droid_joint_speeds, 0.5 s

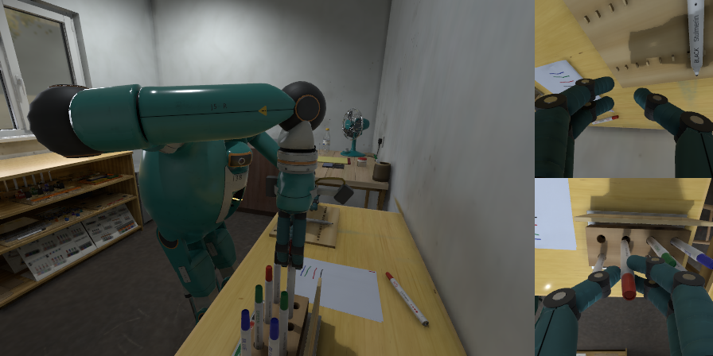R joints 63 91 -43 102 96 -94 114, 432 -426 192, 0 -2 -100, 9 -100 2, 4, tips 0 -11 145, 12 11 146, -12 10 147. L joints 51 26 -37 126 42 -101 -42, 404 0 104, 33 -36 -87, 46 87 -18, 20, tips 0 19 146, 12 -18 147, -12 -18 146. Torso joints 467. Base. Camera 501 -767 428, -30 91 -28, 95 32 1

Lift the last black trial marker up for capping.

[0.00, 0.01, 0.00, -0.01, 0.00, 0.00, -0.02, 1.00, 0.000, 0.000, 0.000, 0.000, 0.000, 0.000, 0.000, 0.000, 0.000, 0.35, 0.23, -0.25, -0.20, 0.51, -0.16, 0.68, 0.84, 0.000, 0.000, 0.000, 0.000, 0.000, 0.000, 0.000, 0.000, 0.000, -0.001, 0.000, 0.000, 0.000]
